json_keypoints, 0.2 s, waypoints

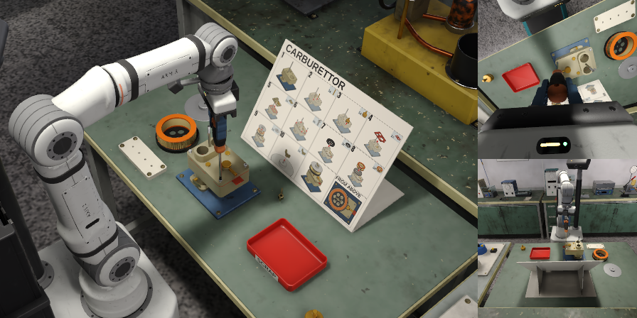R 379 38 281, -1 0 -100, 25 97 0, 31. Base. Camera -184 -829 1292, 40 55 -73, 81 -58 0
{"arm": {"points": [380.1, 38.4, 400.6, 373.0, 13.4, 280.8, 385.5, 62.7, 280.5]}, "base": [0.0, 0.0, 0.000]}

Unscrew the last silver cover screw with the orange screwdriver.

{"arm": {"points": [380.0, 38.6, 398.5, 378.2, 28.2, 278.5, 380.2, 48.1, 278.5]}, "base": [0.1, 0.0, 0.000]}
